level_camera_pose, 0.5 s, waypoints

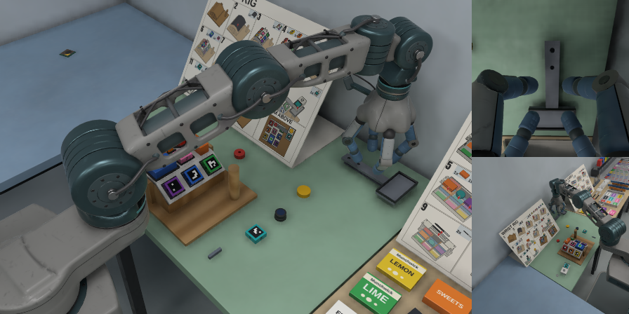R 284 681 746, -1 100 -1, 100 1 -5, 50, tips 0 -35 157, 34 0 157, 0 34 157, -34 0 157. Base. Camera 747, -1 67 74, 100 1 0
R571670437499600499600501495050t500500500i500500500m500500500r500500500 B500500500

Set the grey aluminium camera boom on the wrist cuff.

R571681437500600500600500496050i501500500m500501500r500500501
